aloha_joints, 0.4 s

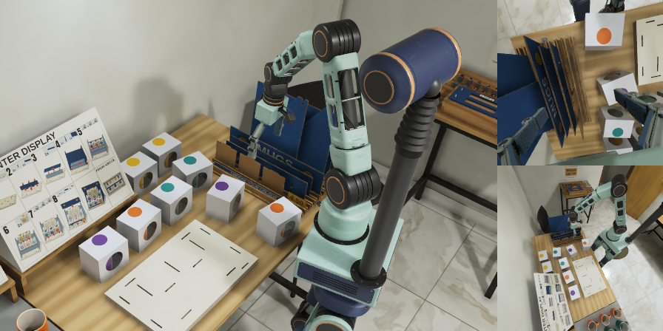R joints 36 22 -6 117 5 38 -36, 365 -282 190, 5 -2 -100, 17 99 -1, 138. Torso joints 443. Base. Camera -108 1189 1388, 26 -72 -64, -91 -40 9
[0.632, 0.389, -0.096, 2.036, 0.094, 0.670, -0.622, 1.00, 0.443, 0.000, 0.000, 0.000]

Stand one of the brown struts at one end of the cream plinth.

[0.809, 0.446, -0.011, 2.116, 0.089, 0.522, -0.680, 1.00, 0.443, 0.000, 0.000, 0.000]
